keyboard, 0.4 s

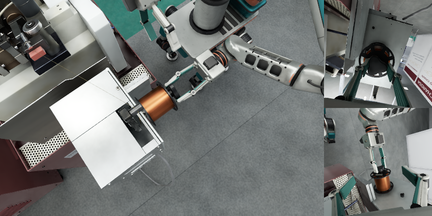R -6 558 337, 39 77 -51, 46 -64 -62, 138. L 31 683 227, -80 0 -60, 60 4 -80, 54. Camera 1578, -2 97 24, 100 2 0

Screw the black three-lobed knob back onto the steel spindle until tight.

L> d1 r1 w6 i1 j1 z35
